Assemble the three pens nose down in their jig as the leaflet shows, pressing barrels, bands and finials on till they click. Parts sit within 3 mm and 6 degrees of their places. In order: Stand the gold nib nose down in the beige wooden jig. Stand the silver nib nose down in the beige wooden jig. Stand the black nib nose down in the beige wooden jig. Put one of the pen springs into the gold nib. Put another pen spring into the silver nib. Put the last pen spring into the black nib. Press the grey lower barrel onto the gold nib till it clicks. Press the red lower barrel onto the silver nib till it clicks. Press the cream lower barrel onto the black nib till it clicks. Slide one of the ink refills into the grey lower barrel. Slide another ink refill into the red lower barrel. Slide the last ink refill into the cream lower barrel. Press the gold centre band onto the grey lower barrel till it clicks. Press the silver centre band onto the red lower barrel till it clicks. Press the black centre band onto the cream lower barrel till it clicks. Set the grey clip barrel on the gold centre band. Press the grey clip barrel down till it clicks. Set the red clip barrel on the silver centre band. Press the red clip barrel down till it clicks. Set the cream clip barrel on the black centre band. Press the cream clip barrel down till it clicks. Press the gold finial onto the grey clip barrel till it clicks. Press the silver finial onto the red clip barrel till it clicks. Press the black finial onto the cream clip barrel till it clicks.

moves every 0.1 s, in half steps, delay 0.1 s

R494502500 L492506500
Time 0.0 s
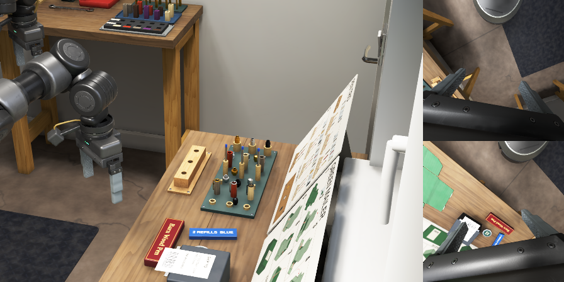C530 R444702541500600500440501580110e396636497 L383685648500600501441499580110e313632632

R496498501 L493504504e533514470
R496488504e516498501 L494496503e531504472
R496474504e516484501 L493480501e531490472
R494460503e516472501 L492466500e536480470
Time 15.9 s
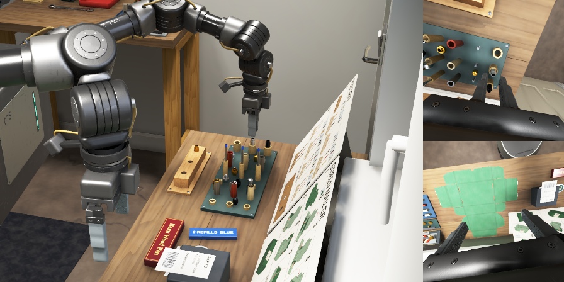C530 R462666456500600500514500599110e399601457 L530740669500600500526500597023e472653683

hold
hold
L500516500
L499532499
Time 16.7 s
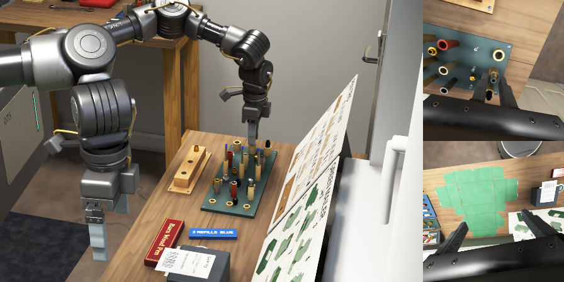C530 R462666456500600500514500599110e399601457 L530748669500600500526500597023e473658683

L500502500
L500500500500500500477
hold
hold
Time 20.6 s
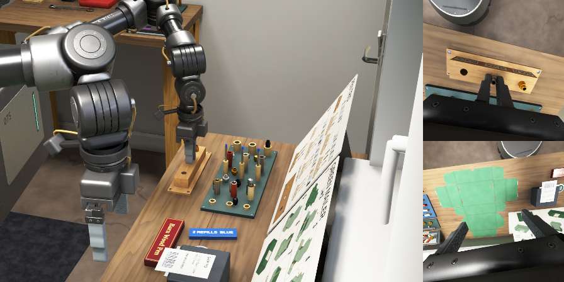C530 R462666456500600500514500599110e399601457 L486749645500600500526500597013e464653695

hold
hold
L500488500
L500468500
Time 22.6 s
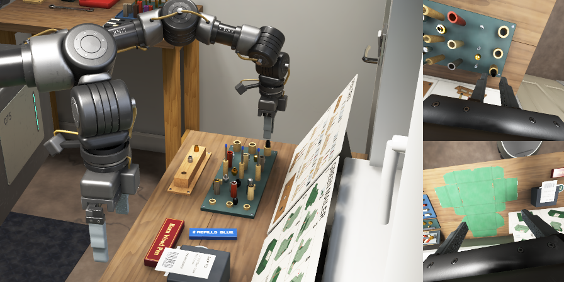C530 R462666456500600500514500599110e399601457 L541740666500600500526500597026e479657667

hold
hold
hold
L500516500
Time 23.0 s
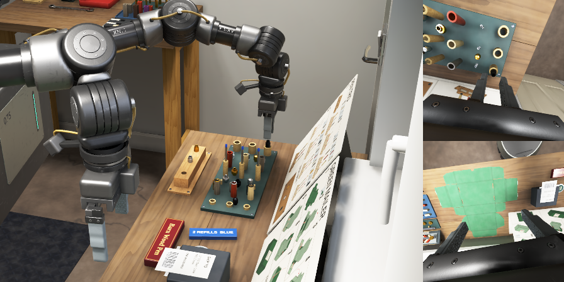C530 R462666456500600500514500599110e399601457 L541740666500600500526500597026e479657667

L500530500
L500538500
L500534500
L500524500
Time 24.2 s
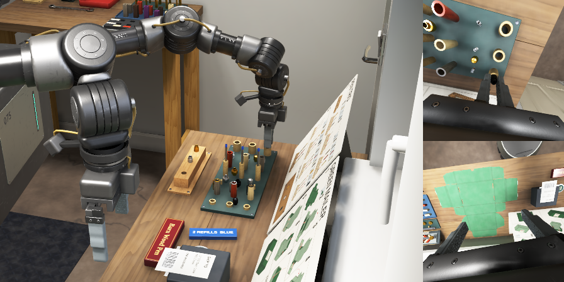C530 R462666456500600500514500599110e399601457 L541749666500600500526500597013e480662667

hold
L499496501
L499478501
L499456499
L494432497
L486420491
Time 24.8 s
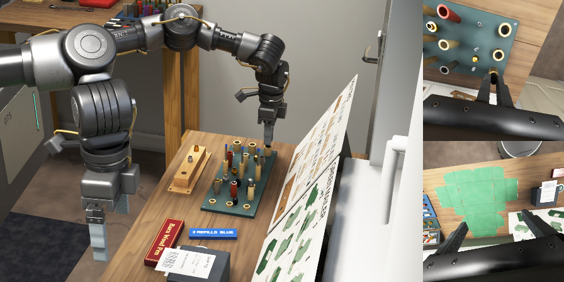C530 R462666456500600500514500599110e399601457 L541743666500600500526500597013e479658668

L459424476
L431440459
L410464446e453456575
L401486440e456472566
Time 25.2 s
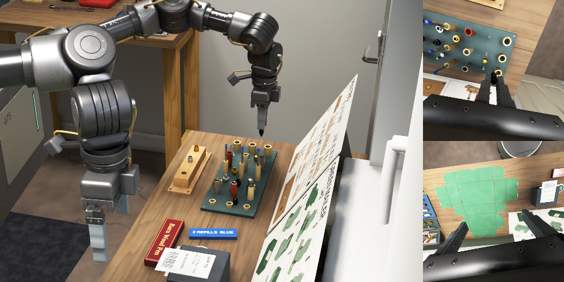C530 R462666456500600500514500599110e399601457 L531729660501600500526499597013e472647679

L397498436e463472548
L397502436e470476535
L394502433e476482527
L393502434e483492520
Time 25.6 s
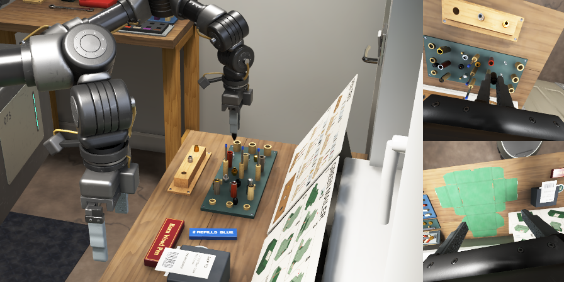C530 R462666456500600500514500599110e399601457 L511728648501600501526499597013e466642687

L394502436e491494508
L397506439e499496501
L410524446e509506492
L427544454e518518485
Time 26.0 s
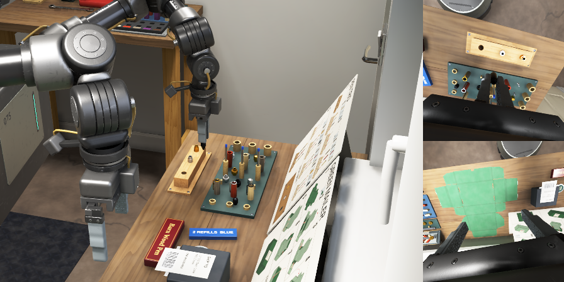C530 R462666456500600500514500599110e399601457 L490729636501600500526499597013e465641687

L453552470
L477548486
L493530496
hold
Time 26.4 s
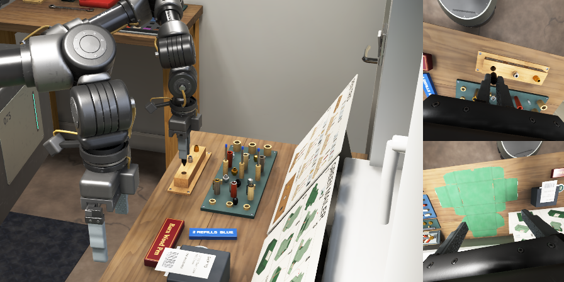C530 R462666456500600500514500599110e399601457 L482739631500600500526500597013e469646685

L499500499
hold
hold
L501514501
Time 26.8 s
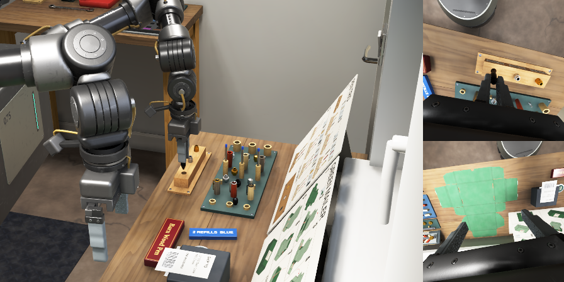C530 R462666456500600500514500599110e399601457 L482739630500600500526500597013e469646685

L501530501
L500538500
L500538500
L500532500
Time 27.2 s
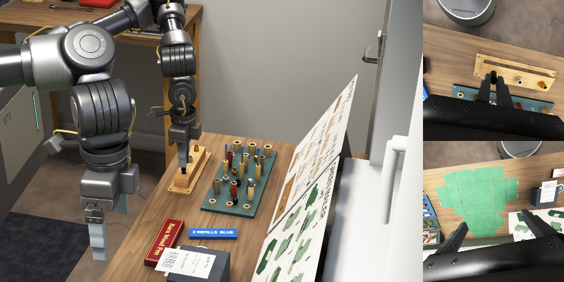C530 R462666456500600500514500599110e399601457 L482745630500600500526500597013e470651685

L500524500
hold
hold
hold
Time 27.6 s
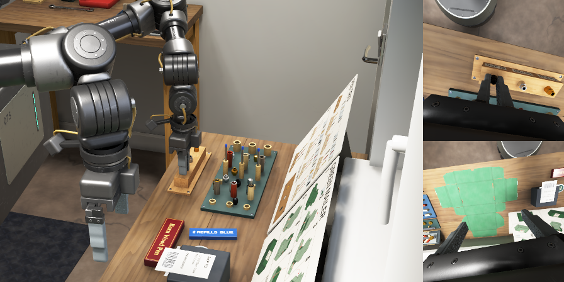C530 R462666456500600500514500599110e399601457 L482749631500600500526500597013e471653684

L500500500500500500510
hold
hold
hold
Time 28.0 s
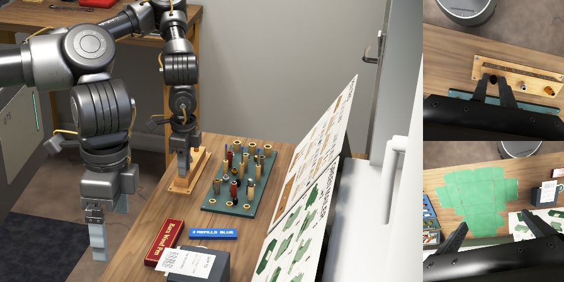C530 R462666456500600500514500599110e399601457 L482749631500600500526500597023e471653684

L500498500
L500482500
L501464501
L515446516500500500497e479458515
L535440533
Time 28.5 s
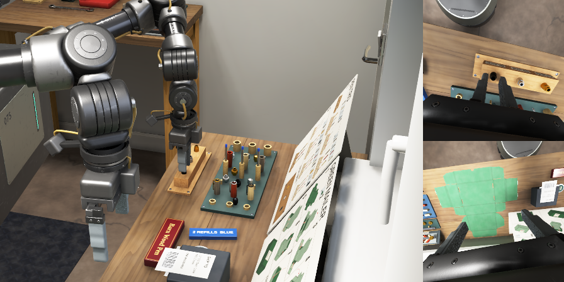C530 R462666456500600500514500599110e399601457 L485741632500600500526500597020e469649686

L556456551
L570480565
L579496574
L582500574
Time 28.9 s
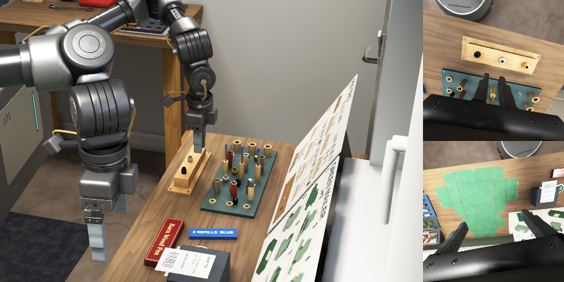C530 R462666456500600500514500599110e399601457 L497737643500600500526501597020e465647691

L580502573501500499497
L576508568e504504496
L565526560
L552542547
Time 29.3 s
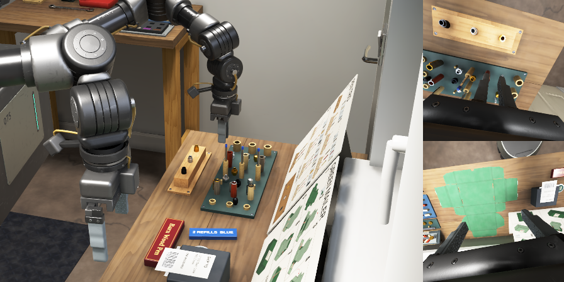C530 R462666456500600500514500599110e399601457 L512739657500600500526500597017e465649691

L532548527
L515542513
L503526503
L500508500
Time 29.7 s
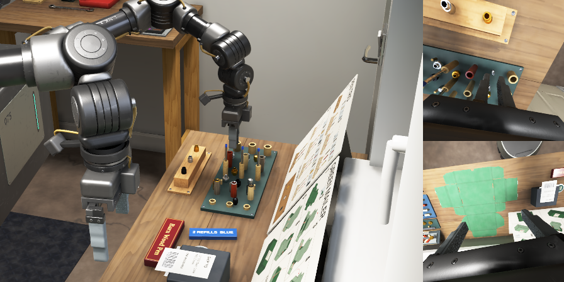C530 R462666456500600500514500599110e399601457 L516747661500600500526500597017e468654690

hold
hold
hold
L500514500
L499526499
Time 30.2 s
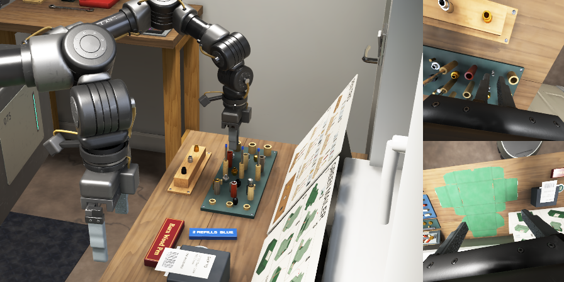C530 R462666456500600500514500599110e399601457 L516747661500600500526500597017e468654690

L499532499
L501528499
L500520500e503522503
L500510500e500518506
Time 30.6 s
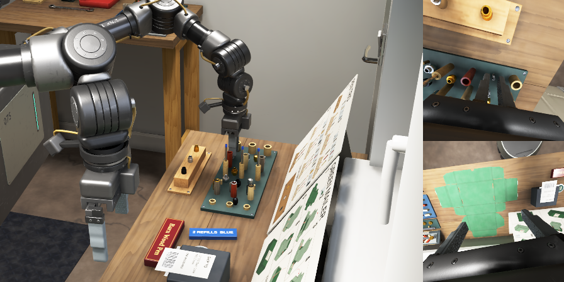C530 R462666456500600500514500599110e399601457 L516753661500600500526500597017e469658690

hold
hold
hold
L500500500500500500483
hold
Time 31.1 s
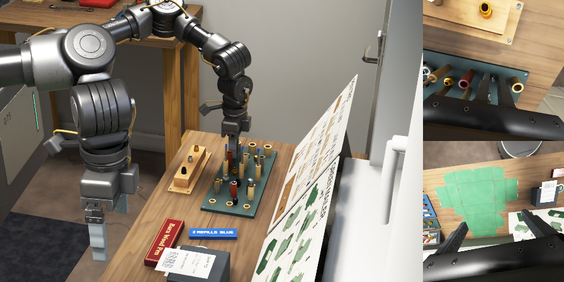C530 R462666456500600500514500599110e399601457 L516754661500600500526500597017e469660691

hold
hold
hold
hold
L500488500
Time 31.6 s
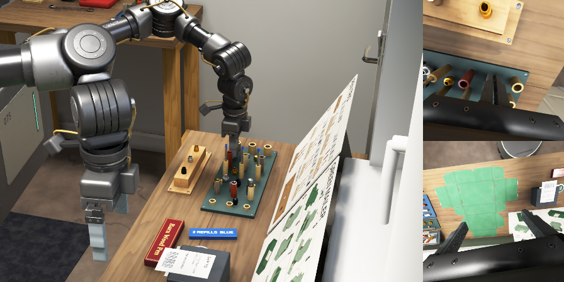C530 R462666456500600500514500599110e399601457 L516754661500600500526500597005e469660691

L500472500
L493446499
L480424497
L458420497
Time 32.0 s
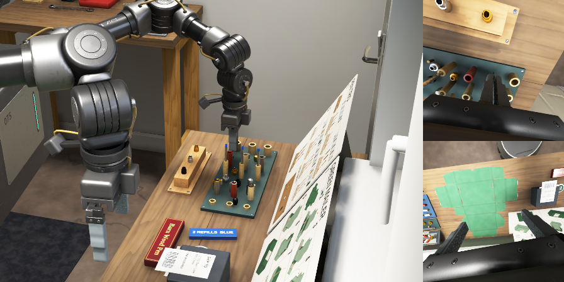C530 R462666456500600500514500599110e399601457 L514742660501600500526500597005e466655693

L426438497e455464545
L407464497e450464546
L401488497e453476544
L414504495e463494537
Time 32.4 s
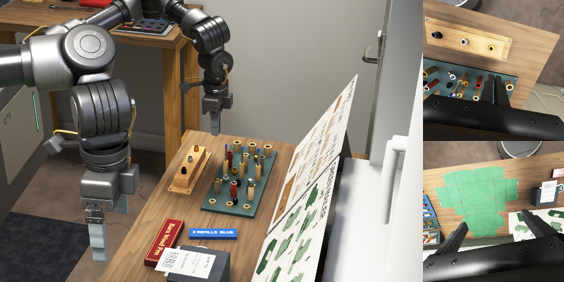C530 R462666456500600500514500599110e399601457 L499735660501600500526499597005e457648701

L438516497e477506525
L465516498
L486510497499500501500
L496504499
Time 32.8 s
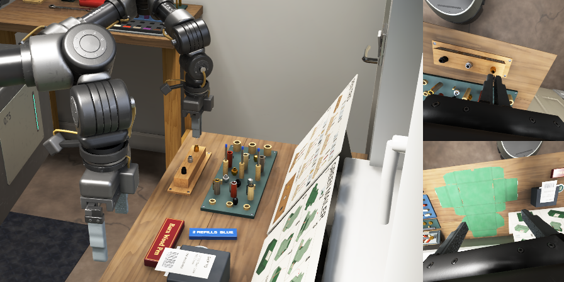C530 R462666456500600500514500599110e399601457 L490738659500600500526500597005e454649705

L500500500
hold
L500502500
L501512499
L501522499
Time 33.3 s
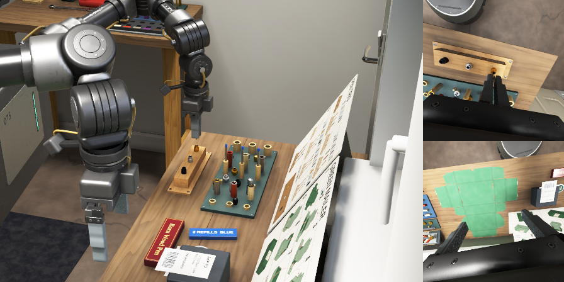C530 R462666456500600500514500599110e399601457 L490739659500600500526500597005e454650705

L503524500
L501518501
L500512500
L499508499
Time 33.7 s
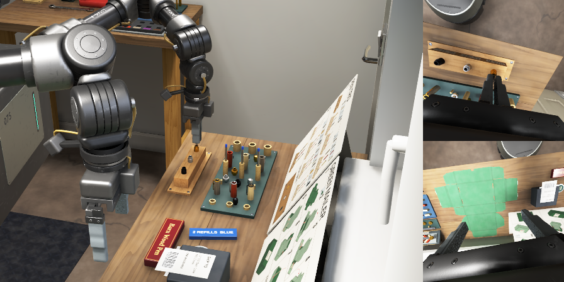C530 R462666456500600500514500599110e399601457 L490742660500600500526500597005e455652705

L500504500
L500502500
hold
hold
